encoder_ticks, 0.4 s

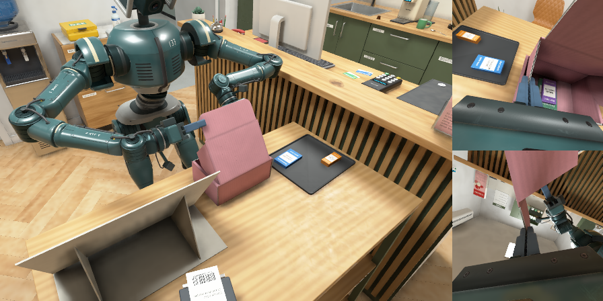R joints 78 49 -87 94 -3 45 47, 486 -46 253, -1 100 0, -81 0 -58, 2. L joints 71 46 -84 133 -160 91 89, 478 151 139, 81 5 -58, 8 -100 3, 2. Torso joints 399. Base. Camera 1109 -414 728, -63 47 -62, 58 81 2
2940,2611,1060,3123,2016,2565,2587,2,2853,2570,1088,3557,231,3085,3066,2,399,0,0,2048

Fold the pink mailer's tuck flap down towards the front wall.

2940,2610,1059,3122,2016,2567,2588,0,2853,2570,1088,3557,231,3085,3066,25,399,0,0,2048
